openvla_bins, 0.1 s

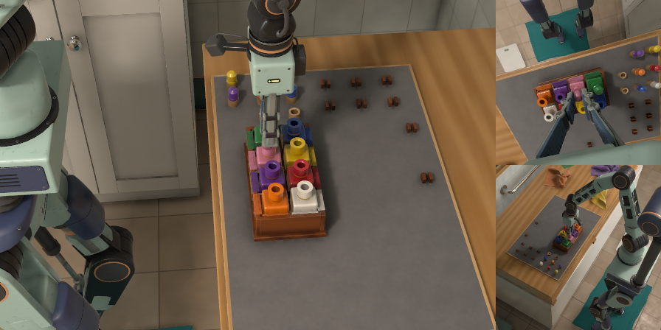R 35 -56 1243, 1 66 75, -8 -75 65, 17. Base. Camera 1037, 0 -65 -76

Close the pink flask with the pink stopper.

128 131 131 128 128 128 18 128 128 128
